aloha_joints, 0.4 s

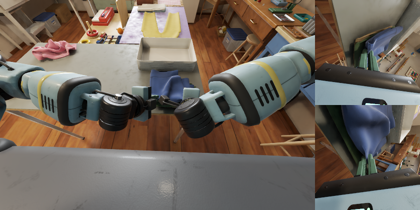R joints 134 21 -117 136 -133 98 33, 452 -114 59, 71 -18 -68, 69 1 72, 6. L joints 119 33 -105 137 25 -70 19, 449 19 62, 64 -43 -64, 71 0 71, 5. Torso joints 341. Base. Camera 203 2 425, 51 2 -86, 4 -100 0
[2.069, 0.576, -1.825, 2.395, 0.437, -1.221, 0.329, 0.05, 2.342, 0.361, -2.037, 2.371, -2.325, 1.709, 0.582, 0.05, 0.341, 0.000, 0.000, 0.000]

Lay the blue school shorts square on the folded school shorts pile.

[2.066, 0.575, -1.826, 2.398, 0.433, -1.225, 0.330, 0.00, 2.340, 0.360, -2.038, 2.373, -2.326, 1.711, 0.585, 0.04, 0.341, 0.000, 0.000, 0.000]
